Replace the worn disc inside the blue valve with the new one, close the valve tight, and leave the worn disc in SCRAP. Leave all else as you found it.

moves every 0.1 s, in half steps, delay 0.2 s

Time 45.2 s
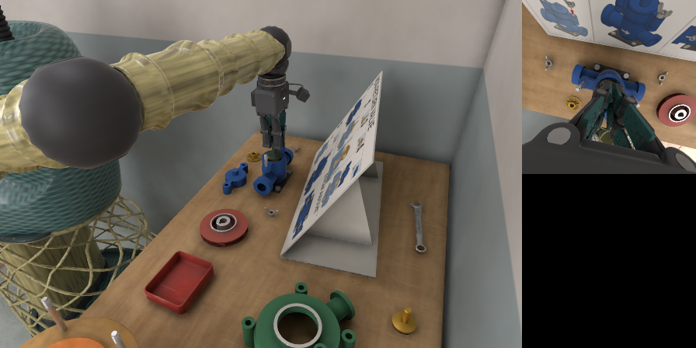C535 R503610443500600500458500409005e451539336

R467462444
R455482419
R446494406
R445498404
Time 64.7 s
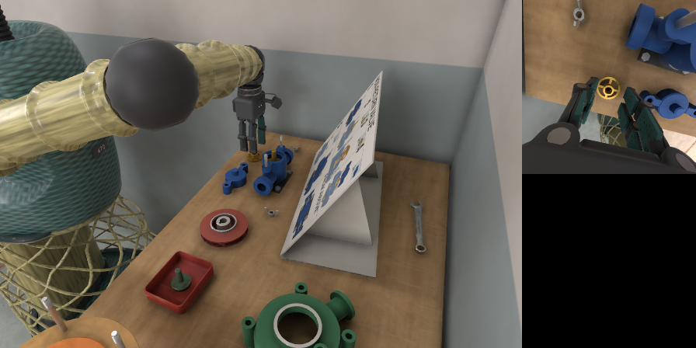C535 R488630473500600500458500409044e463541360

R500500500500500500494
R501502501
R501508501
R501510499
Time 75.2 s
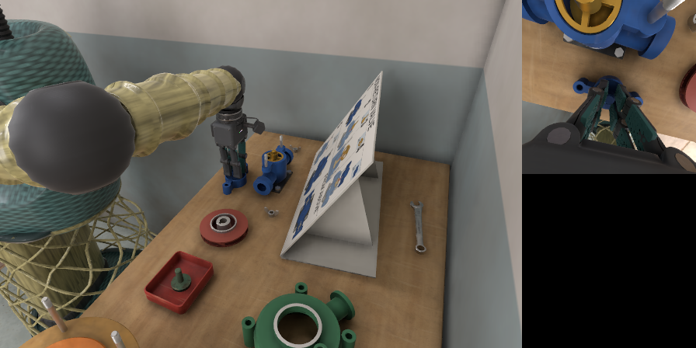C535 R476631443500600500458500409014e450543330

R501418501
R501404501
R507402501
R527414501e487472502
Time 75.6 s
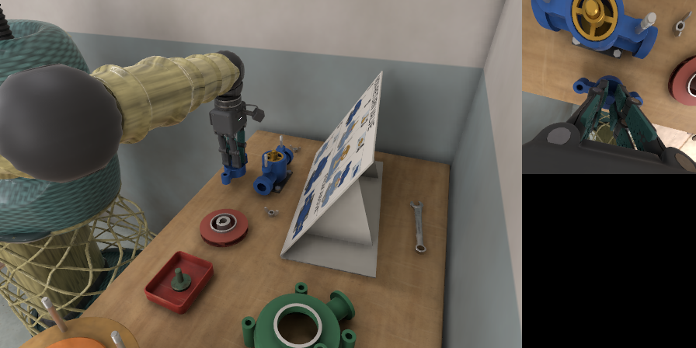C535 R476621443500600500458500409014e447537330

R550430500
R574456500
R586476501
R584492502
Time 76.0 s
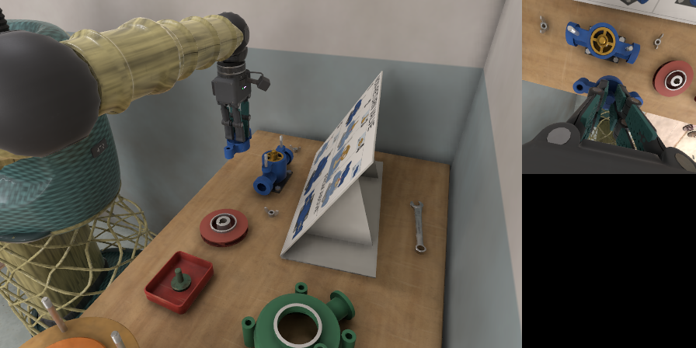C535 R482603443499600500458500409014e444531330

R574500500
R548508501
R523514502
R507510501
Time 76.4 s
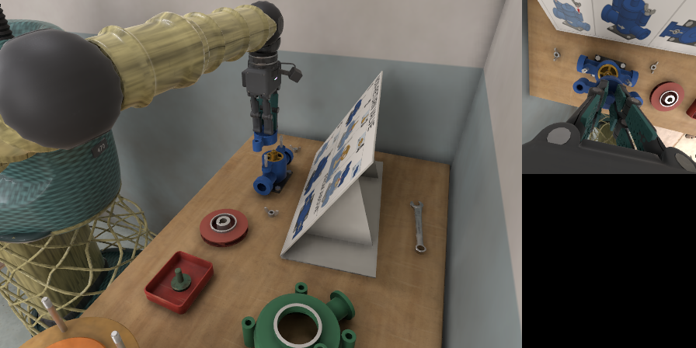C535 R500600443499600500458500409014e448532335

hold
hold
hold
hold
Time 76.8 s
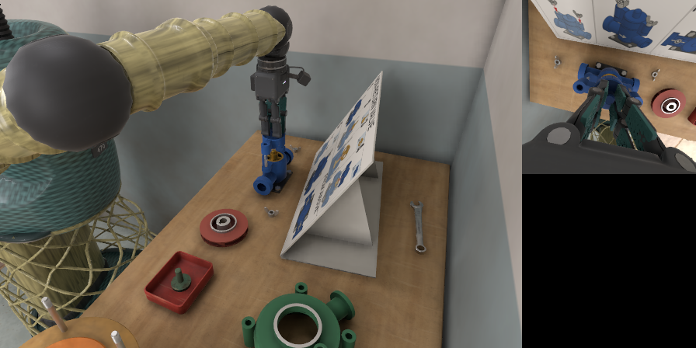C535 R503602443500600500458500409014e449533336

R499500501500502500500
R499504501500504500500
R500506500
R499508499
R499508499
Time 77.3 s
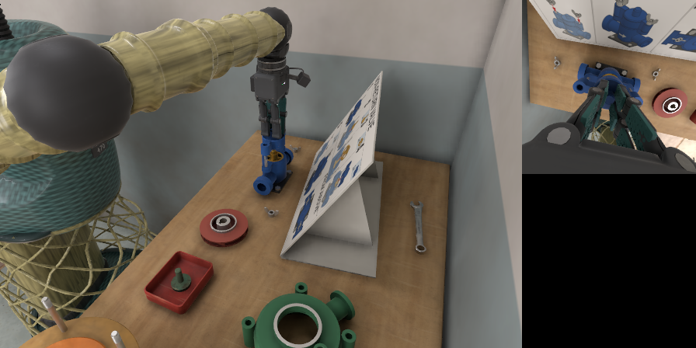C535 R503603444500600500456500410014e449534336

R499508501
R499510501
R499510501
R500508500
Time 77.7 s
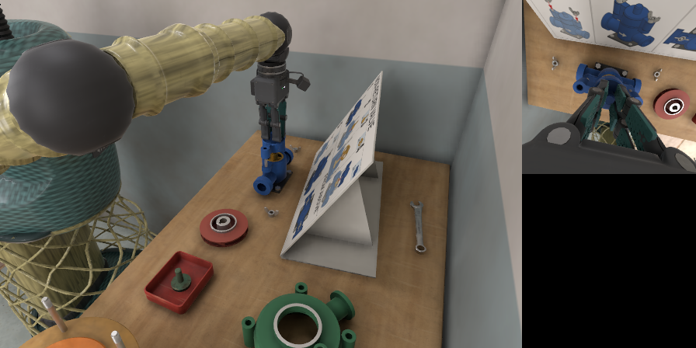C535 R502605444500600500456500410014e450535336

R500508500
R500510500
R500510500
R500508500
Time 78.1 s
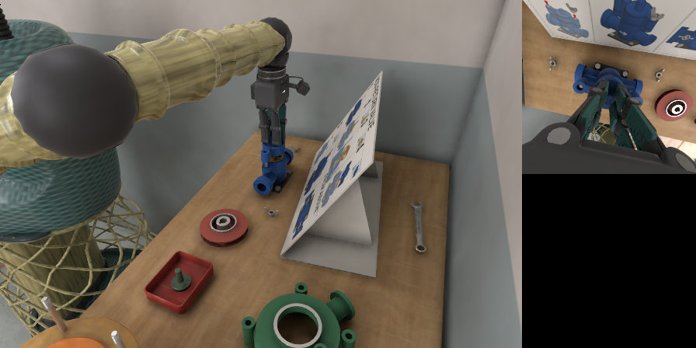C535 R502608443500600500456500410014e450536336

R499506501
R499508501
R500508500
R500508500
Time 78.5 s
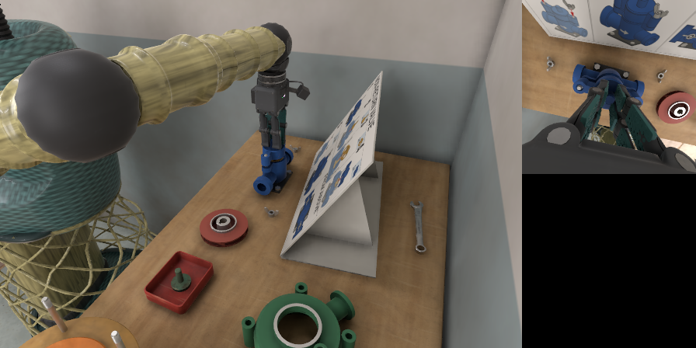C535 R502610444500600500456500410014e451537336

R500508500
R499508501
hold
R500498500
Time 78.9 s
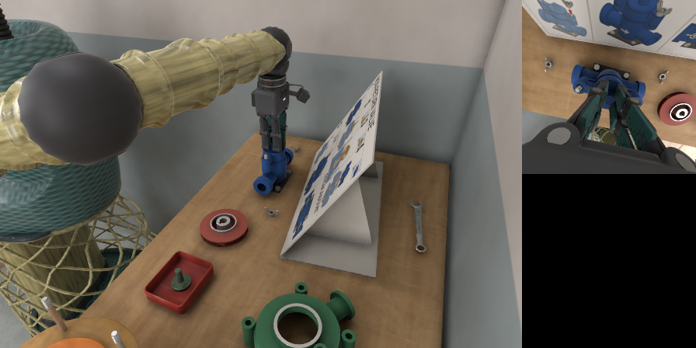C535 R503612443500600500456500410014e451538336

hold
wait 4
R499500501500500500516
hold
hold
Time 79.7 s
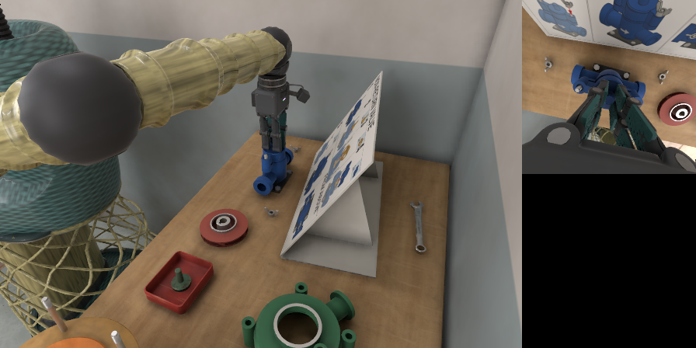C535 R503612443500600500456500410014e451538336

hold
hold
R500490500
R500474500
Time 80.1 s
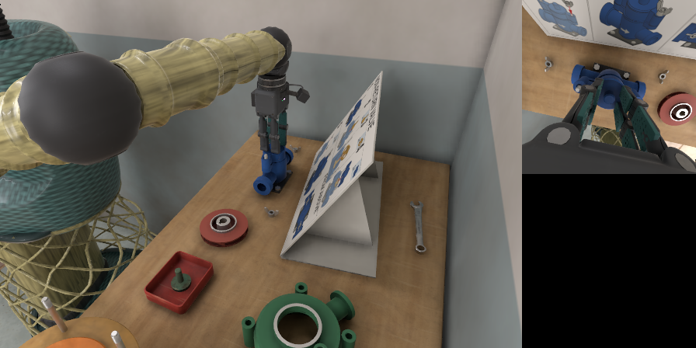C535 R502612444500600500456500410030e451538336

R503466506
R506468514
R517482538
R528494564500498500500
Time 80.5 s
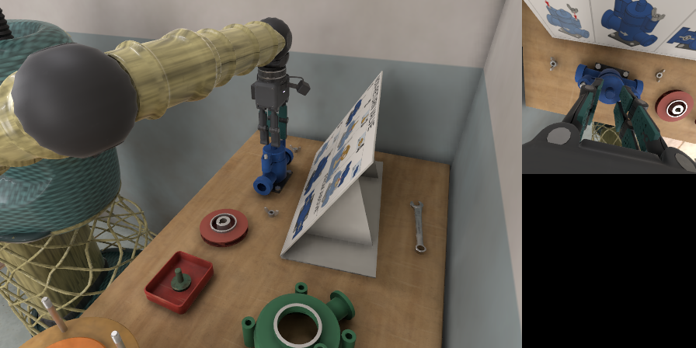C535 R503607444500600500456500410030e450536336

R538500585
R541500593500498500503
R543506595
R541514593
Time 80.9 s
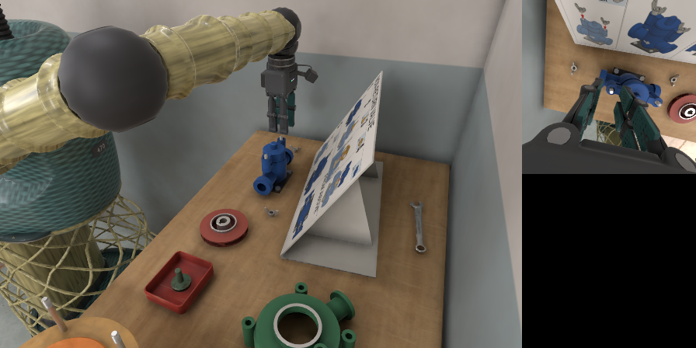C535 R510605458499600500457500410030e456535348

R537538581
R527566561
R515586533
R507594512500500497503
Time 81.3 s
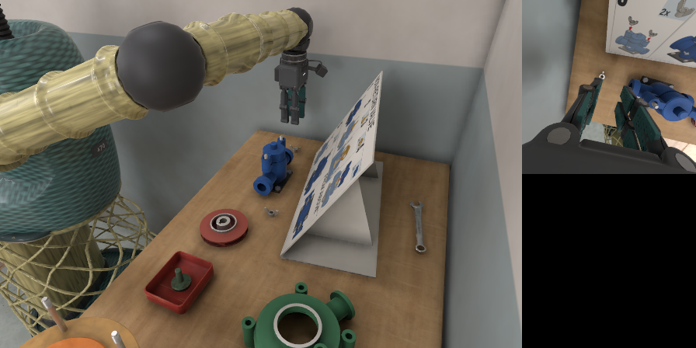C535 R518611477499600500457499410033e465538368

R501580501
R500556500
R500526500
hold
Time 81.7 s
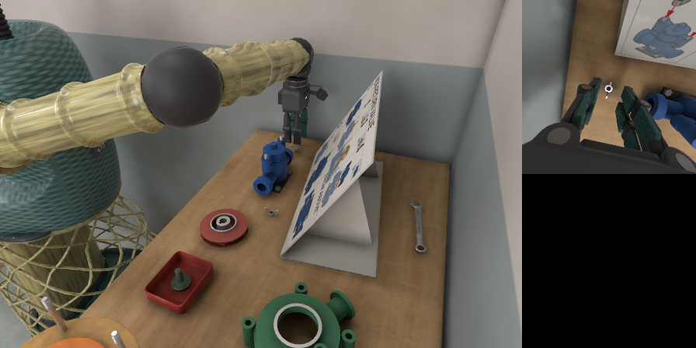C535 R519629480500600499457499410036e469547373

R499502499
hold
hold
hold
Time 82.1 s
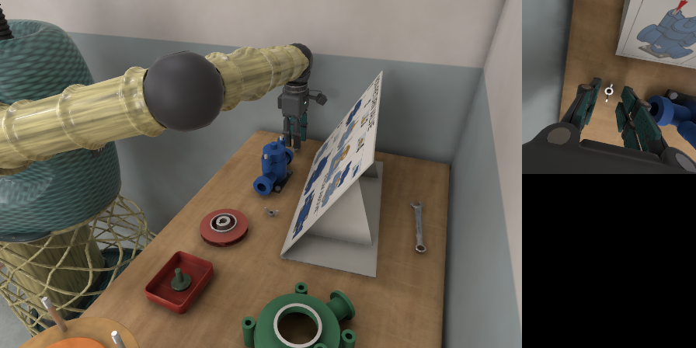C535 R519631480500600500457500410036e469549373

R500500500500500500494
R501504501
R500510503
R499512501
R500512500
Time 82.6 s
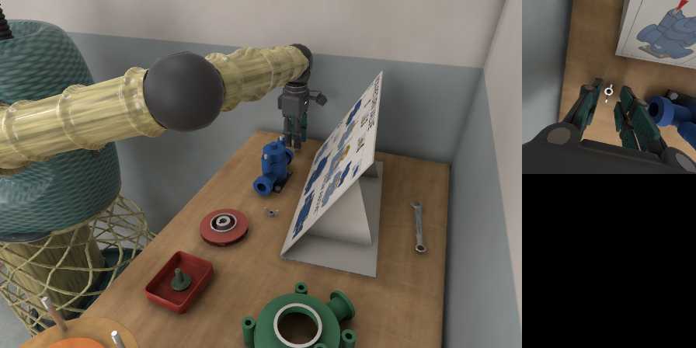C535 R519631480500600500457500410030e470549373

R500510500
R500512500
R499508501
hold
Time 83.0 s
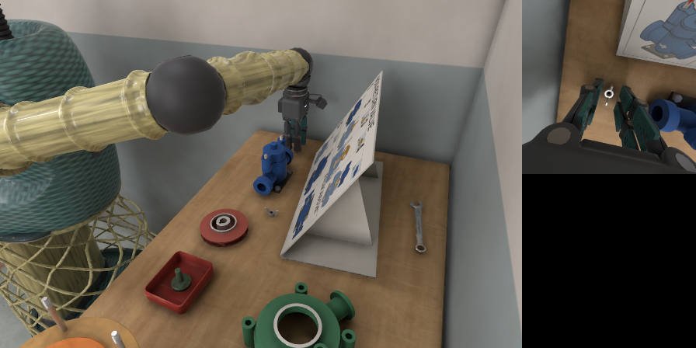C535 R519634480500600500457500410030e470550373

hold
R500500500500498500470
hold
hold
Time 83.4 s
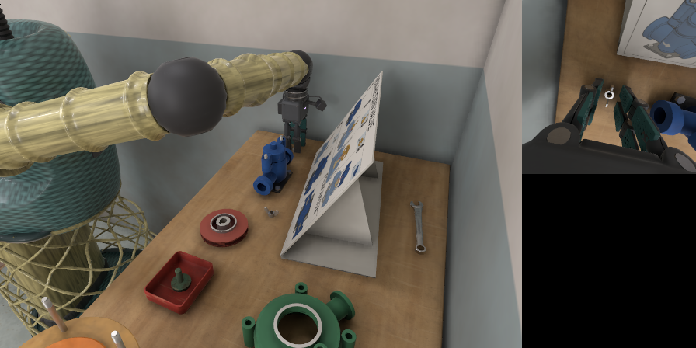C535 R519635480500600500457500410030e470551374

R500498500
hold
hold
hold
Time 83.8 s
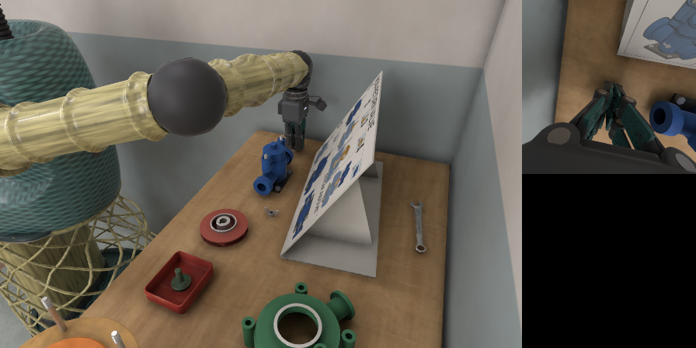C535 R519635480500600500458500409002e470551374

hold
R500486500
R500470500
R500444500
R499422499
R497408497
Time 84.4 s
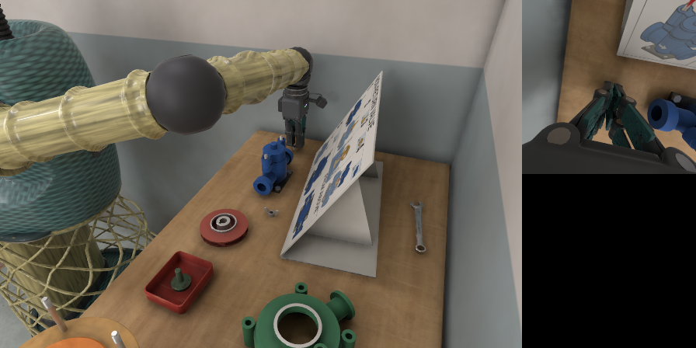C535 R519632480500600500458500409002e470549373

R494406492
R486418474
R477434451
R469458430
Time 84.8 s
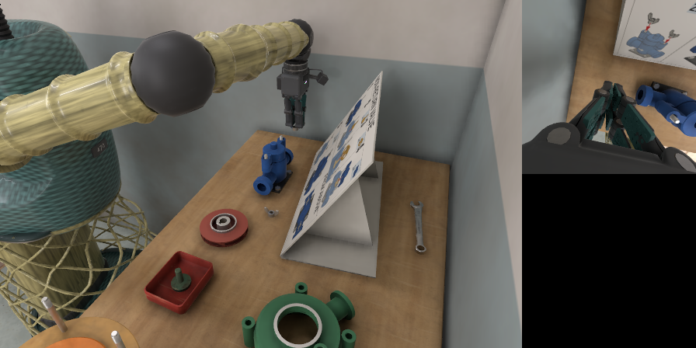C535 R519614479500600500458500409002e466541372

R463480419
R465494420
R468500432
R479508455
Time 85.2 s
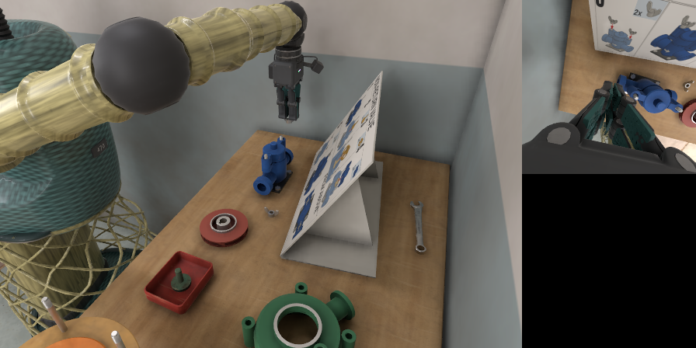C535 R513604466501600500458500409002e460535358

R489514476
R496512493
R499504499500502500500
hold
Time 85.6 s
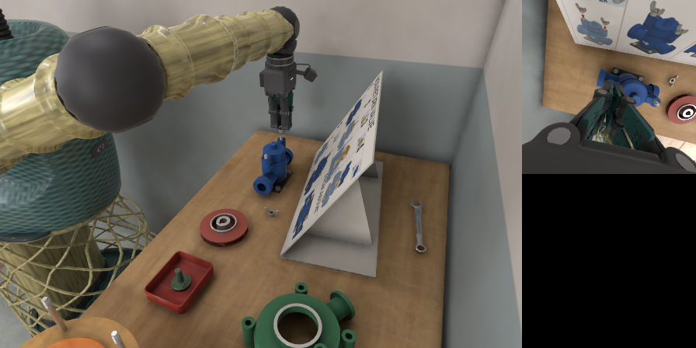C535 R508605455500600500458500409002e456535347

hold
hold
R500502500
R500504500
R500506500
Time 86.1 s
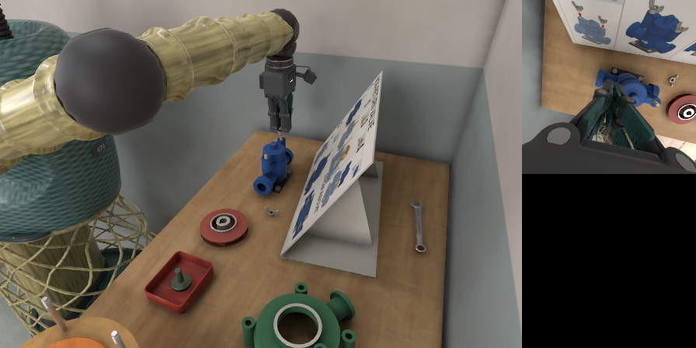C535 R508606455500600500457500409002e456535347

R500508500
R500510500
R500512500
R500512500
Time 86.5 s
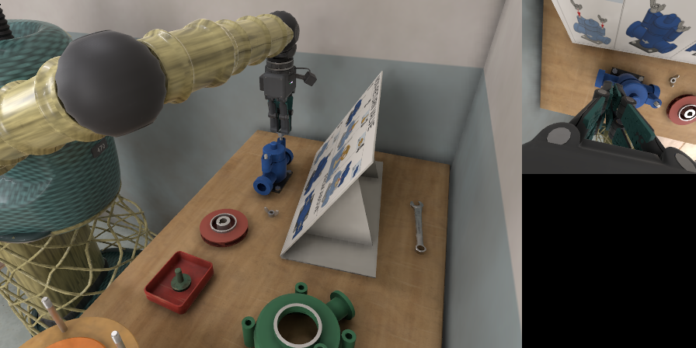C535 R508607455500600500457500409002e456535347

R500512500
R500500500
hold
hold
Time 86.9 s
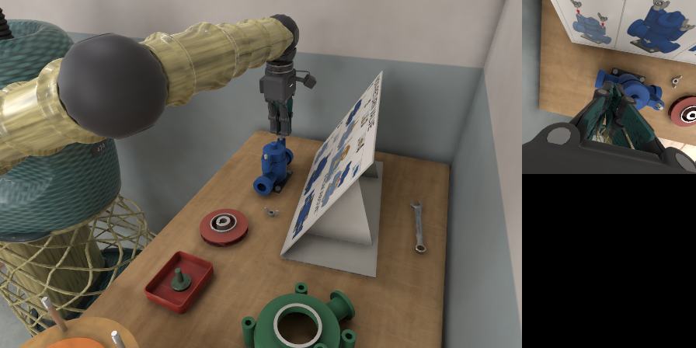C535 R508608455500600500457500409002e456536347

hold
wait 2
R500500500500500500510
hold
hold
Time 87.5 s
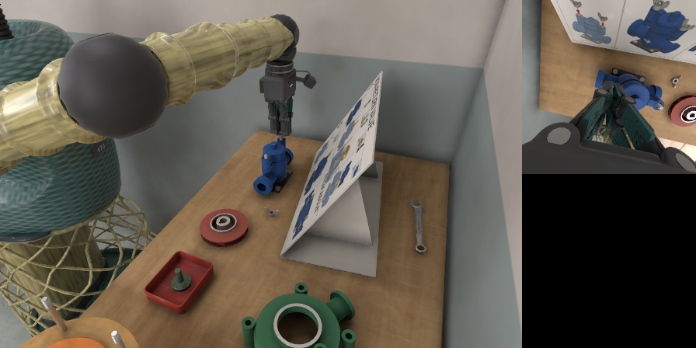C535 R508608455500600500457500409002e456536347

hold
R500496500
R500484500
R506476503
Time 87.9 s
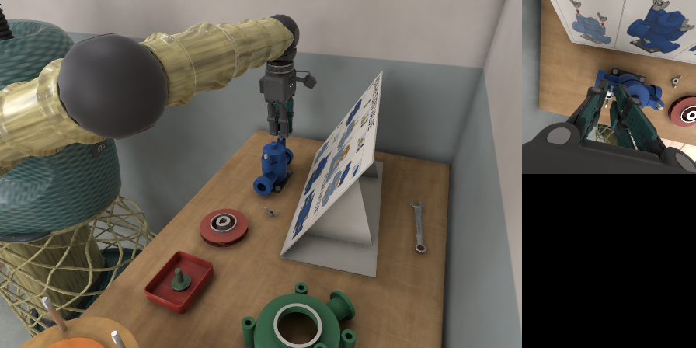C535 R508608455500600500457500409016e456536347

R527484509
R549496515500500500484
R554506518
R544510514
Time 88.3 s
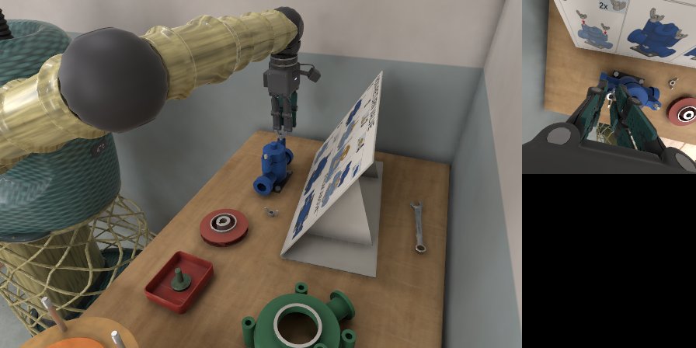C535 R512605456500600500457500410016e456535348

R523518508
R503522494
R485516467
R473504444
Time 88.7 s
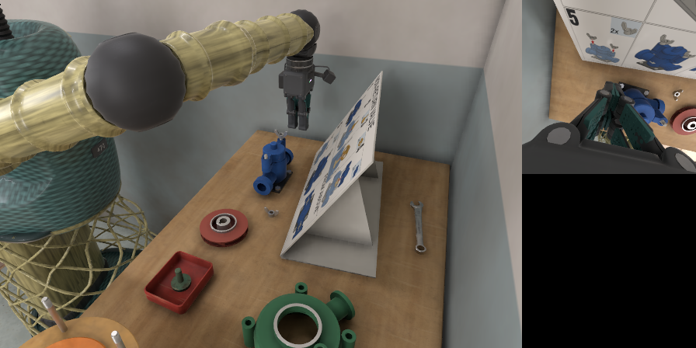C535 R519608458500600500458500409000e460538354

R473498441
R469498457
R450500495
R430500525
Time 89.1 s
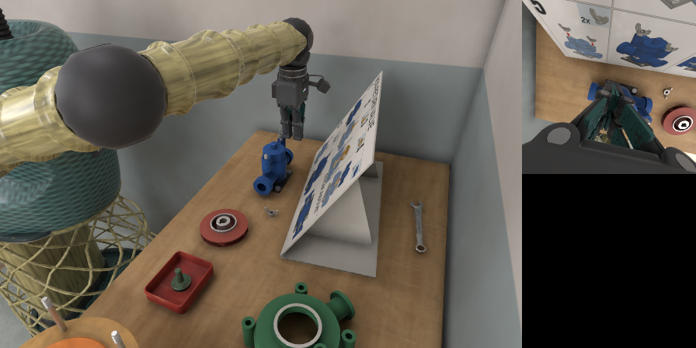C535 R514609448501600500457501410000e456538345

R421500538
R433498539
R473500543
R509502549
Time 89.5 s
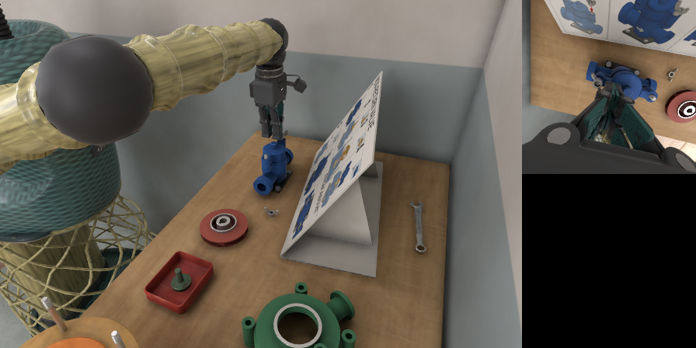C535 R500609452501600500458501409000e453535342

R523502552
R531502543
R550500508
R569500477
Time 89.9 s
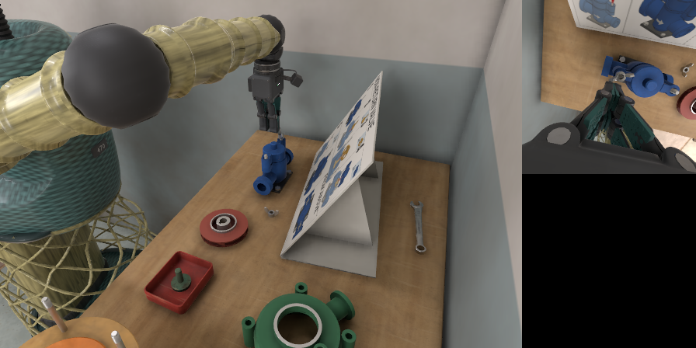C535 R501609462500600500457500410000e457534350

R578500464
R567500461
R527500460
R493500452
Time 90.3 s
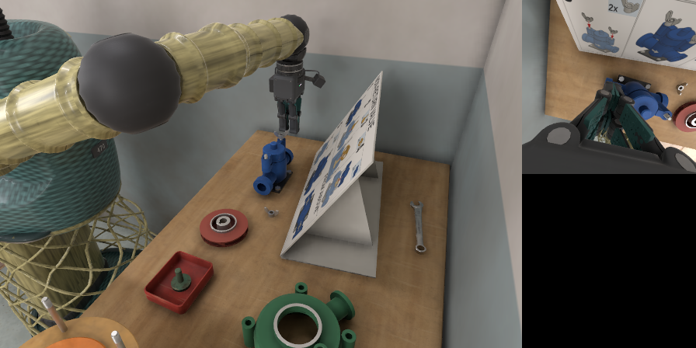C535 R515610457500600500457500410000e459537352

R477500448
R469500460
R449500493
R431498523
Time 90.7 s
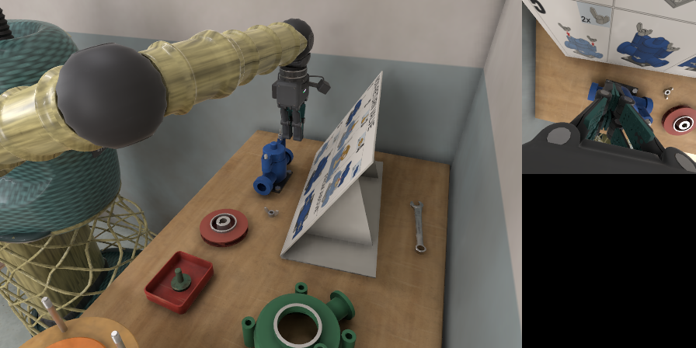C535 R514610448500600500457501410000e456538345

R422498536
R433498539
R472500542
R507502548
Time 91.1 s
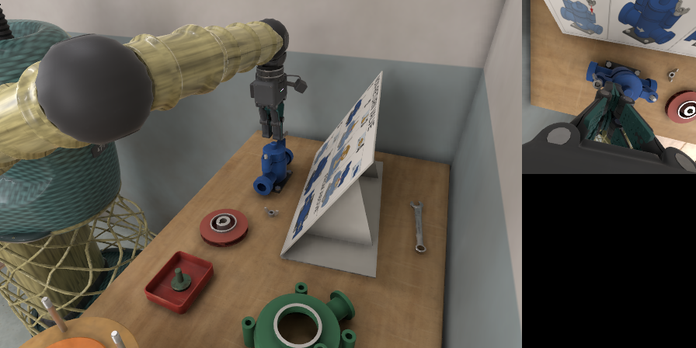C535 R500610452501600500458501409000e453535342

R523502552
R530500541
R550500508
R569500477
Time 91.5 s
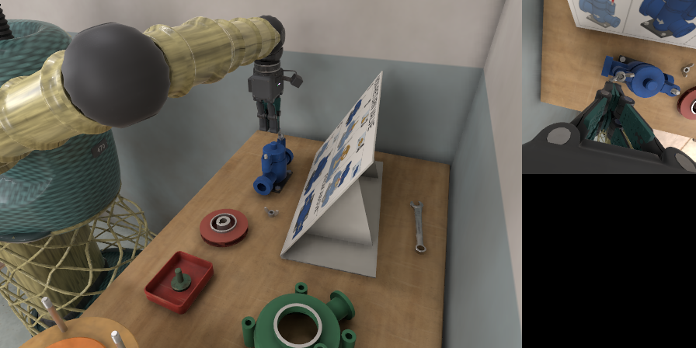C535 R501610462500600500457500410000e457534350

R579500462
R567500461
R527500460
R491500454
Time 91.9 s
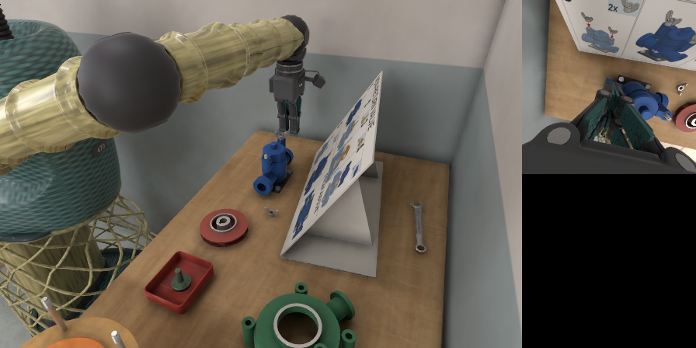C535 R515610457500600500457500410000e459537352

R477500448
R470500459
R450500492
R431500523
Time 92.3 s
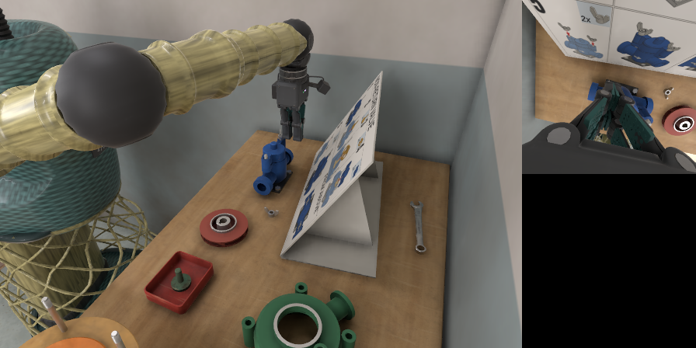C535 R514610448500600501457501410000e456538345

R421500538
R432498540e503492514
R470500543
R507502548
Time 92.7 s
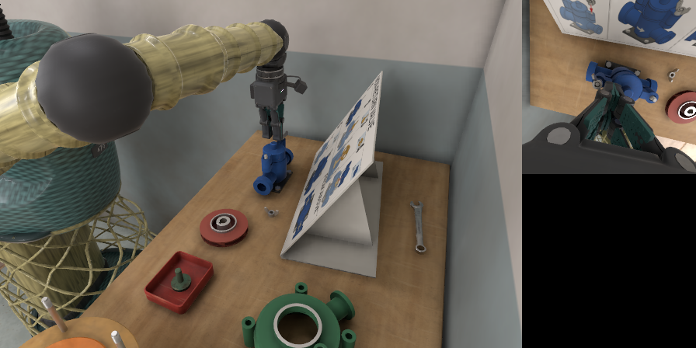C535 R500610452501600500457500409000e453535342

R523502552
R530502541
R550500508
R569498477
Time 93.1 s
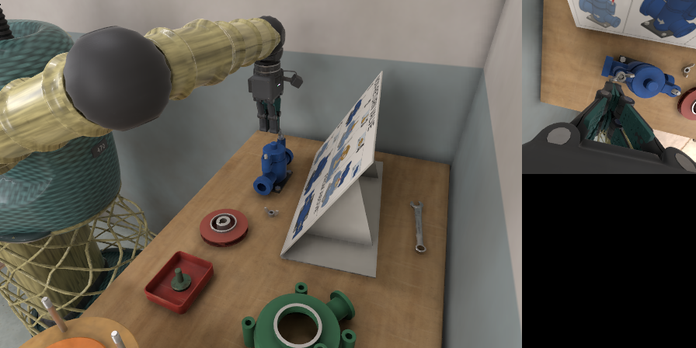C535 R501610462500600500457500409000e457535350

R578498464
R567502461
R527502457
R493500452
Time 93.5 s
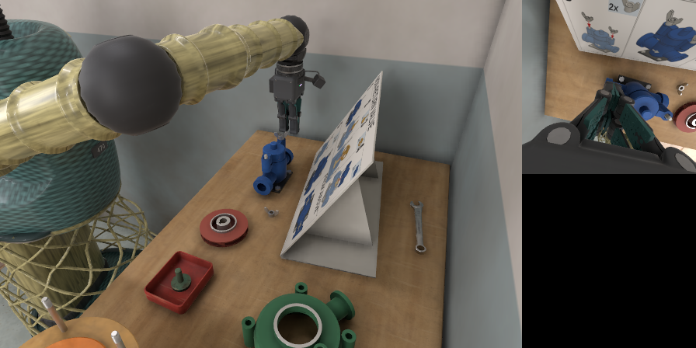C535 R515610458500600500457500410000e459538352

R477498448
R469498460
R449500493
R431500523
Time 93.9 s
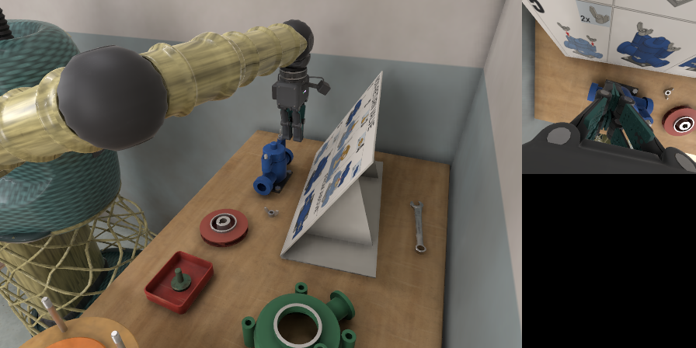C535 R514610448500600500457501410000e456539345

R421500538
R432498540
R472500542
R507502548
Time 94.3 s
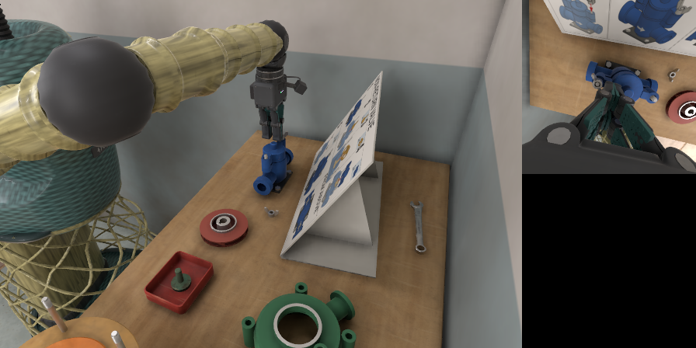C535 R500610452501600500458500409000e454536342

R523502552
R531500543
R550500508
R560500480
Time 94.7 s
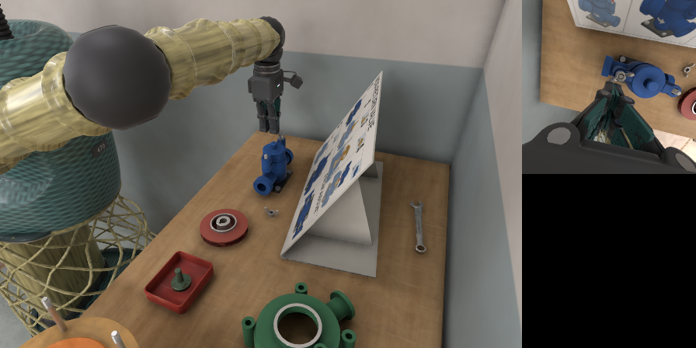C535 R501610462500600500457500410000e457535350

R540500480
R515500492
hold
hold
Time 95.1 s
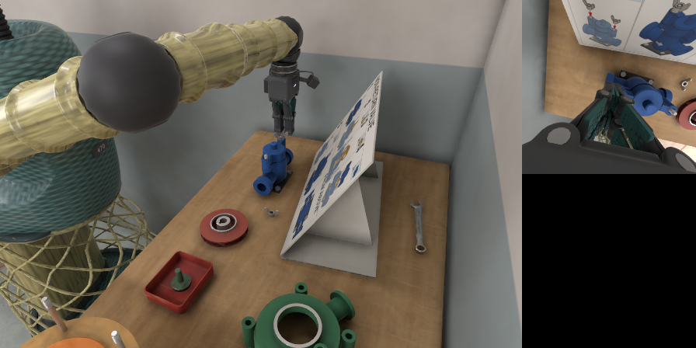C535 R510610460500600500457500410000e459537352

R499486499
R499472499500498500500
R495470490
R494482475
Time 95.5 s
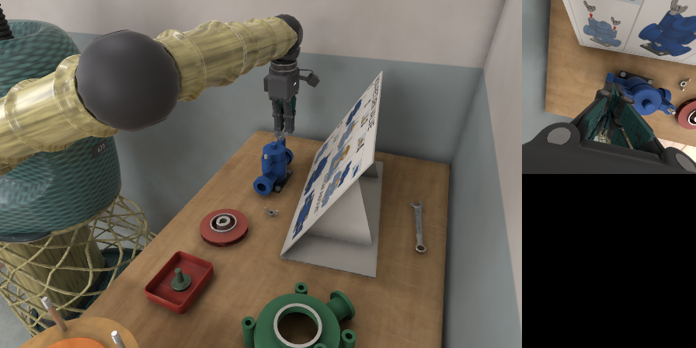C535 R510608460500600500458500409000e459536352

R491490445
R485496420500500500510
R478500403500500500508
R478500397499500501512
